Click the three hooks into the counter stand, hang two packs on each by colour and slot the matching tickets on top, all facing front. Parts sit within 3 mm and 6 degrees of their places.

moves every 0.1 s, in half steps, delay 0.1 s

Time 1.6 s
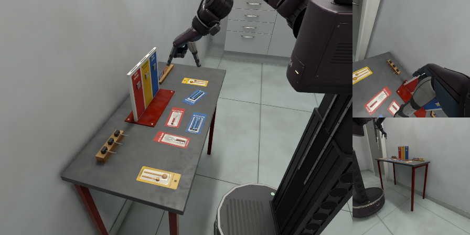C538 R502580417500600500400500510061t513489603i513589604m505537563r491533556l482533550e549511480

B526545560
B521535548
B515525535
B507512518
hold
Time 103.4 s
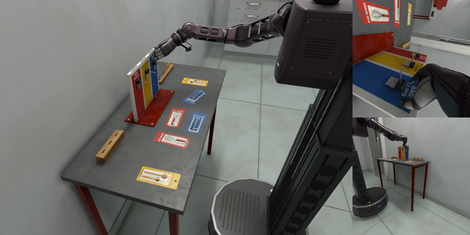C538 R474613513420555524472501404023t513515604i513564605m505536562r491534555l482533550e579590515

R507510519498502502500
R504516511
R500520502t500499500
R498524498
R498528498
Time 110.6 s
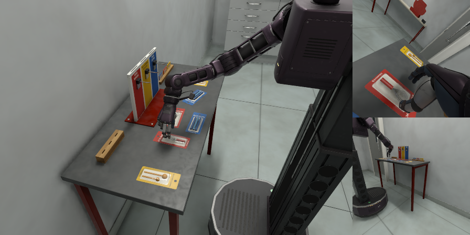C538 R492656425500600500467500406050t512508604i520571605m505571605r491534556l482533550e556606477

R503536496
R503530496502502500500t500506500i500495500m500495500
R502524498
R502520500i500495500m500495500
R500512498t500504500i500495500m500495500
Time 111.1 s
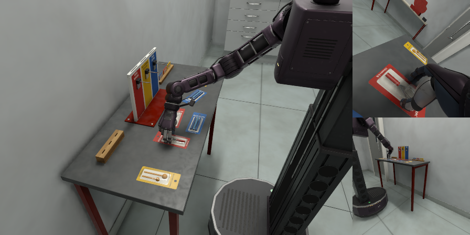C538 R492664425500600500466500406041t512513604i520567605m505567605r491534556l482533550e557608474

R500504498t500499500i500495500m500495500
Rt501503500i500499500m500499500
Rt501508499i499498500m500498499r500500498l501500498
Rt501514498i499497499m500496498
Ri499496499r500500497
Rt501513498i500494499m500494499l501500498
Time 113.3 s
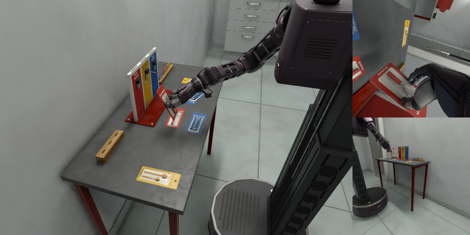C538 R491633448413539529469500405037t513515604i520564605m505564605r492536547l482535543e589614496

R448516550518500550500
R463514534514500535500
R481508517507500518500
hold
hold
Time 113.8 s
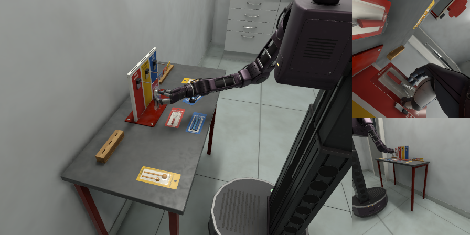C538 R479634459405500530470500405037t513515604i520564605m505564605r492536547l482535543e592621484

hold
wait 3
R498498498
hold
hold
hold
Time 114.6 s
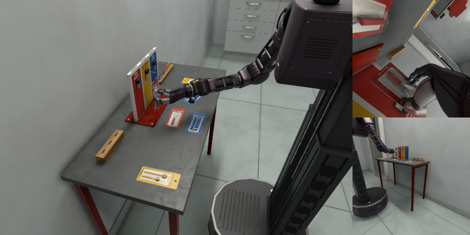C538 R479634459405500530470500405037t513515604i520564605m505564605r492536547l482535543e591621484

R485500503499498504500
R472500509499496506500
R466504510501498506500
R466506510503500507500
R466506510503500507500
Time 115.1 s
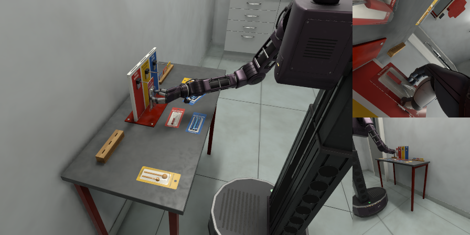C538 R473635461404496529471499404037t513515604i520564605m505564605r492536547l482535543e587621483

R464504510503500507500
R464504510
R468502509501500504500
R481500505
hold
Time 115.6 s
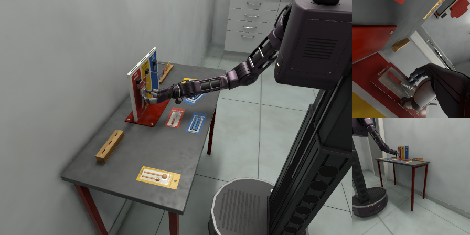C538 R464636464405490529471499404037t513515604i520564605m505564605r492536547l482535543e577619478

R500498498
hold
hold
R500502498
R500506500t500509499i499496500m500496499
Rt500503500i500499500m500498500
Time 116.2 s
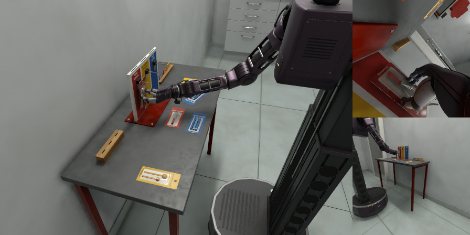C538 R464636464405490529471499404037t513515604i520564605m505564605r492536547l482535543e576619478

Rt500499500i500501500m500501500
Rt500497500i500503500m500503500
Rt501497500i500504500m500504500
hold
Rr500500501l500499502
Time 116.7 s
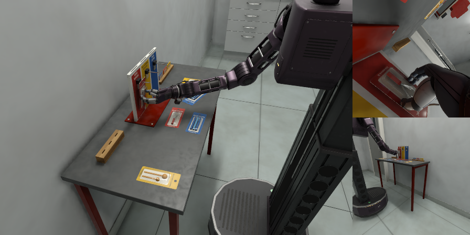C538 R464636465405490529471499404042t512512604i520567605m506567605r492536547l482535543e576619478

Rt500499500r500499503l500499503
R505498497t500497500i500502500m500502500r500497504l501498505
R518496491r500499505
R535496486l500500503
R552498481r500500502l500500501
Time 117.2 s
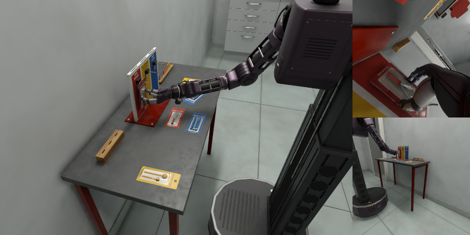C538 R465636464405491529471499404048t513509604i520570605m506570605r492533551l482533547e578619478

R561494478r500500502l500500501
R554476481l500500501
R539458485r500500502
R520454491l500500501
R505464497
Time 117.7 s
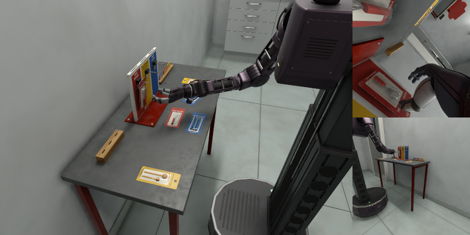C538 R478633460405491529471499404049t513508604i520570605m506570605r492534554l482533549e592622481

R498478498
hold
hold
hold
B500503500
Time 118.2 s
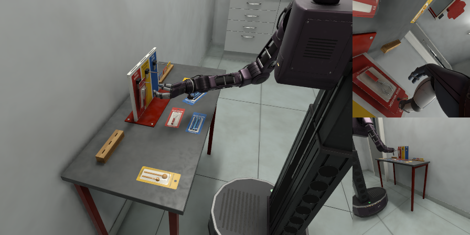C538 R479626460405491529471499404049t513508604i520570605m506570605r492534555l482533550e592621484

B500511500
B499524500
B499537500
B499548500
B499556501
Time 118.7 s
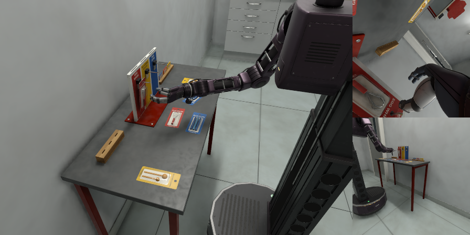C538 R477626451405490529471499404049t513508604i520570605m506570605r492534555l482533550e589621475

B498561501
B498564500
B498564500
B498561501
B498554501
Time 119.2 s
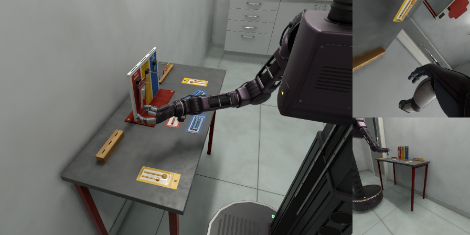C538 R466626415405490529471499404049t513508604i520570605m506570605r492534555l482533550e580621444

B499546500
B499536500
B500525500
R502500502 B500512500
hold
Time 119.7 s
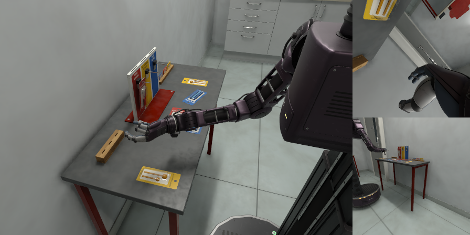C538 R460626395405490529471499404049t513508604i520570605m506570605r492534555l482533550e574621421

hold
hold
hold
hold
R502486502494512489500
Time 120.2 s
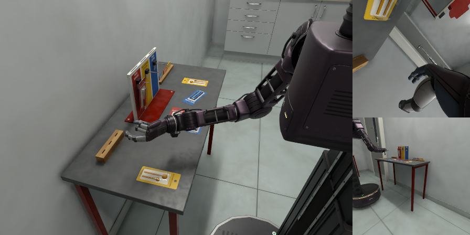C538 R461626396405490529471499404049t513508604i520570605m506570605r492534555l482533550e574621421

R506472511484526475500
R513466519478536466500
R516468523474540461500
R517474531471544460500
R517486540468544462500
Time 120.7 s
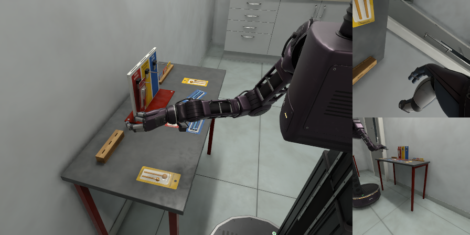C538 R464620402417522552446494416050t513508604i520570605m506570605r492534555l482533550e573620423

R522500547464544461500
R527512554464544463500
R531526564461544467500
R534540571460544473500
R537552580458544474500
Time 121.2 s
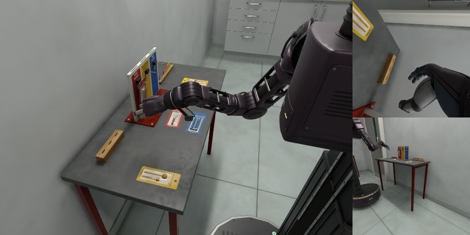C538 R472625417455564563416494447050t513508604i520570605m506570605r492534555l482533550e569621420

R541560587455544478500
R545562591454544482500e517502505
R546560594454544484500e517500507
R546556596451544489500
R549556600450544495500
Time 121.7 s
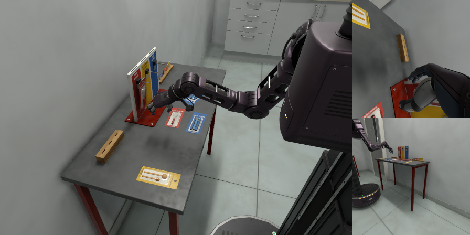C538 R484641440491591540401497487050t513508604i520570605m506570605r492534555l482533550e573621421

R550552598454542498500
R547546592457540501500
R536536571467532500500
R526524547478520500500
R512512522490510500500
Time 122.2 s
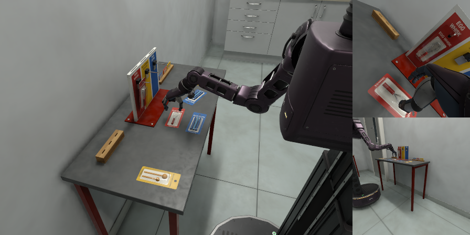C538 R496654462500600503402500522050t513508604i520570605m506570605r492534555l482533550e577619427

hold
hold
hold
R500516498
R500532498
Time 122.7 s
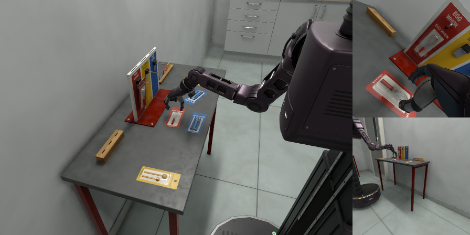C538 R496655464500600500403500524050t513508604i520570605m506570605r492534555l482533550e577618428

R500536498
R500532498t500506500i500495500m500495500
R500526498
R500522498i500495500m500495500
R500512498t500504500i500495500m500495500
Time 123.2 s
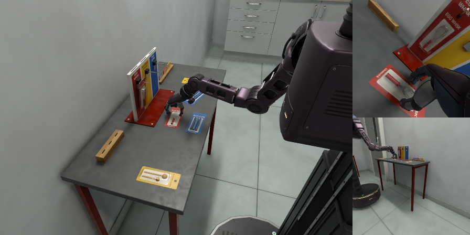C538 R497664464500600500403500524041t513513604i520566605m506566606r492534555l482533550e576619426

Rt500499500i500495500m500494500
Rt500502500i499499500m500499500
Rt500508499i499498500m500498499r500500499l501500499
Rt501514498i499497499m500497498r500500497l501500498
Ri500496499m500496498
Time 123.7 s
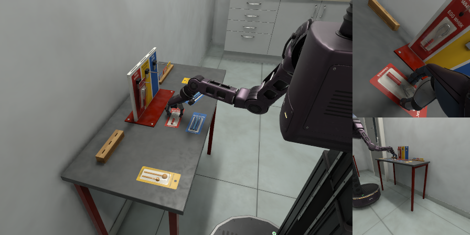C538 R497665464500600500403500524039t513512604i520564605m506564606r492534555l482533550e576619426

Rt501513498i500494499m499494498l501500498
Ri500493499m499493499r500500498l500500498
R500496498r500500498
R498474498504498501500r500500498l500500498
R497452495510492500500
R494446489525476498500r500500498l500501498
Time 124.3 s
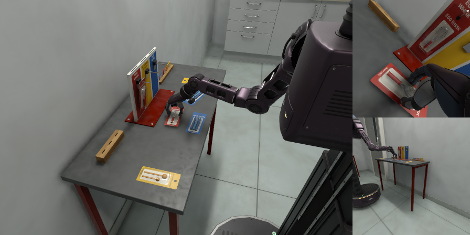C538 R496661464500600502403499523036t513515604i520564605m505564605r492533551l482533546e577619426

R491452482539462499500
R492460478549456501500e525498508
R494464479550454503500r500501498l500501499e529498507
R500466480550454507500
R504466478547454510500
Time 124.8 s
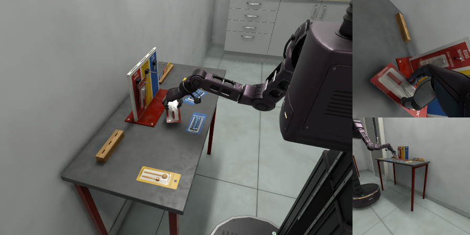C538 R494650461492592539401497487036t513515604i520564605m505564605r492534548l482534544e582618429

R508468479546454516500
R512470480545454520500t500512498r499501499l500500499
R512474480543454522500
R509474481542454524500
R502478488540456527500
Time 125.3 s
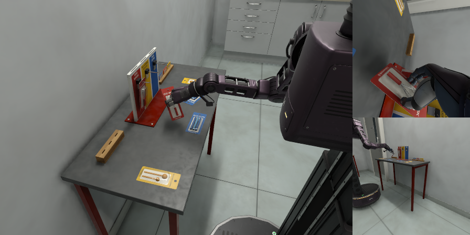C538 R496641457456565562416496445036t513515604i520564605m505564605r491535547l482535543e598614435

R491480492539454531500
R476484500536454535500
R462488507532454538500
R450492518528456539500
R445494525526458539500
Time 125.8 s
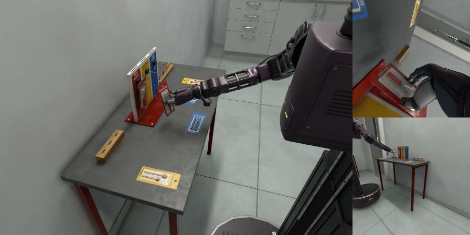C538 R489636456417525551447497415036t513515604i520564605m505564605r491535547l482535543e599598451

R450496518521462532500
R462496507514470523500
R480498500508484512500
hold
hold
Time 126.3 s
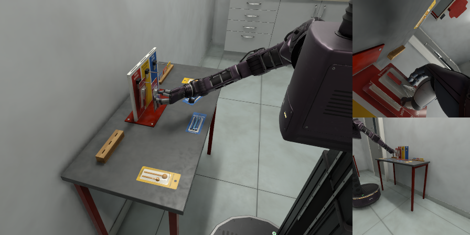C538 R479635459405500530470501405036t513515604i520564605m505564605r491535547l482535543e581595454

hold
R487496506500496502500
R474496512499494504500
R465500512501496506500
R468506509503498507500
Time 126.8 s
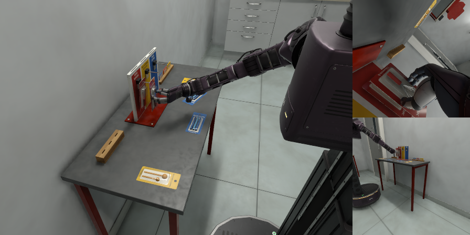C538 R475634461404498527473500404036t513515604i520564605m505564605r491535547l482535543e577595453

R468506509503500509500
R470506507503502509500
R481502503
hold
hold
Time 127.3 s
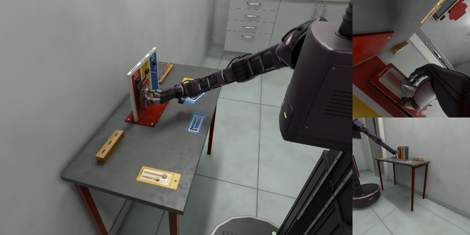C538 R468636463404492527473500404036t513515604i520564605m505564605r491535547l482535543e565598448

hold
hold
R500504498
R500506498t500509499i499495500m500496499r500501500
R501504496t500503500i500498500m500498500
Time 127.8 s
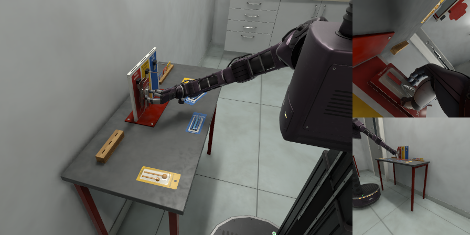C538 R468636463404492527472500404036t513515604i520564605m505564605r491535547l482535543e564598447

Rt500499500i500501500m500501500r500499500
Rt500497500i500504500m500503500r500499500
Rt500497500i500504500m500504500
hold
Rm500502500r500500502l500500501
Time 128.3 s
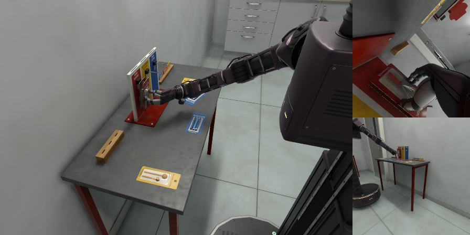C538 R468637463404492527472500404043t512511604i520567605m505567606r492535547l482535543e564599447

Rr500499505l500499503
R505498497t501497500i500503500m500503500r500499504l501498505
R526498490l500499503
R549496478500500498500r500501503
R556502449496500489500r500500504l500500501
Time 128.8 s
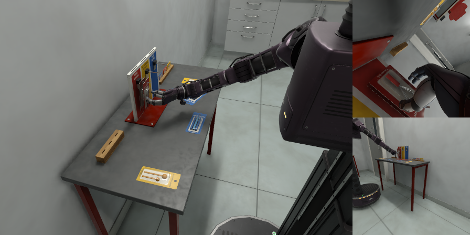C538 R472637462404492528472500404049t513508604i520570605m505570606r492534551l482533547e567599448

R549510419492498476500
R535514395490498464500r500500502
R521516380489498457500r500500501l500500501
R517518373486498455500l500500501
R516520375486500453500l500500501
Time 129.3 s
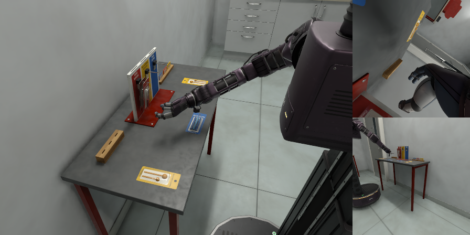C538 R482641438406522527473501404050t513508604i520570605m505571606r492534555l482533548e585596454

R520520378486500453500l501500501
R523518380486498453500l501500501
R527518383486498453500e468514488
R527518385486498451500l500500501e461524479
R523518384485500449500e448528470
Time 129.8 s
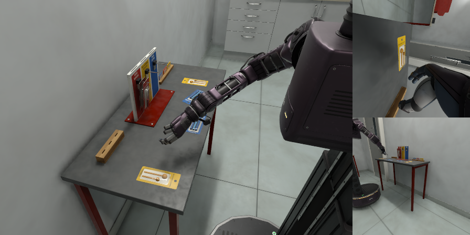C538 R488647409422558522473500404050t513508604i520570605m505571606r492534556l482533549e582598452

R516518389483500446500e433526466
R500518398482500442500
R483518416482500440500
R455514443483498438500
R434508470485498438500
